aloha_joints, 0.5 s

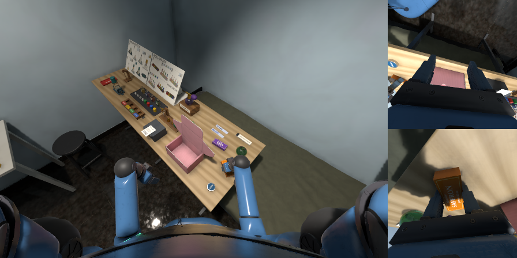R joints 3 -9 105 4 -80 -15, 441 -216 18, 28 6 -96, -21 98 0, 42. L joints 7 -15 132 11 -106 -43, 363 208 133, 20 -17 -97, 64 77 0, 70. Torso joints 735. Base. Head -2 52. Camera 105 -2 854, 61 -2 -79, -3 -100 0
[0.120, -0.265, 2.300, 0.197, -1.851, -0.746, 0.74, 0.048, -0.163, 1.838, 0.077, -1.389, -0.264, 0.44, 0.735, 0.000, 0.000, 0.000, -0.029, 0.914]

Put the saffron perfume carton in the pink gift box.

[0.121, -0.266, 2.301, 0.197, -1.851, -0.746, 0.74, 0.047, -0.163, 1.878, 0.076, -1.429, -0.261, 0.32, 0.736, 0.000, 0.000, 0.000, -0.030, 0.914]
